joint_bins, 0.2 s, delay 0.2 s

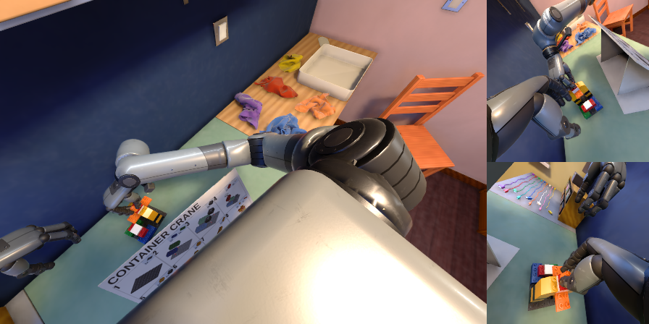R joints 37 20 -55 97 58 -61 -19, 467 124 157, -6 6 -100, 11 99 5, 6, tips 16 32 124, 24 55 126, 6 55 125, -14 43 56. L joints -9 65 3 128 90 -71 -38, 424 276 249, -2 -2 -100, -38 92 -1, 50, tips 17 -13 124, 27 -80 124, 6 -80 125, -13 -40 67. Torso joints 778. Base. Camera 101 -44 737, 38 -34 -86, -66 -75 0

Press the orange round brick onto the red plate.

128 127 128 127 128 128 127 0 128 127 128 128 128 129 128 128 128 128 128 128 128 128 128 128 128 128 128 134 128 128 128 128 128 128 128 128 128 128 128 128 128 128 128 128
